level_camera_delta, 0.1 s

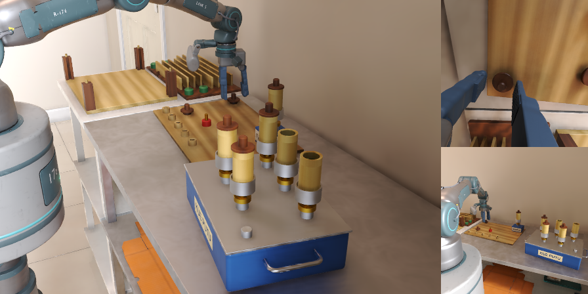R 13 532 1526, 0 100 1, -98 0 -19, 52. Base. Camera 572, 0 43 90, 100 1 0

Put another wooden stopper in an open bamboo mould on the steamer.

R502515500500500500500 B500500500
